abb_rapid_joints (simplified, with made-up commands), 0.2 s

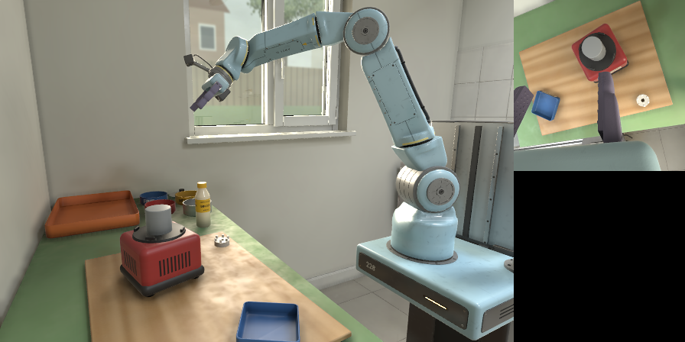R joints 24 20 -24 84 32 63 102, 562 -322 1296, 70 0 -72, -6 -100 -7, 72. Torso joints 580. Base. Camera 787 510 1277, -43 -88 -18, -90 44 -1
MoveAbsJ [24.2,19.7,-24.0,83.7,31.9,62.7,102.0], v10, fine, tool0;
g_MoveTo 72.0;
Set_torso [579.8];
Set_base [0.0,0.0,0.0];

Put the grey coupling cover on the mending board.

MoveAbsJ [22.7,26.8,-24.7,78.3,35.4,56.6,106.3], v400, fine, tool0;
Set_base [0.0,0.1,0.0];
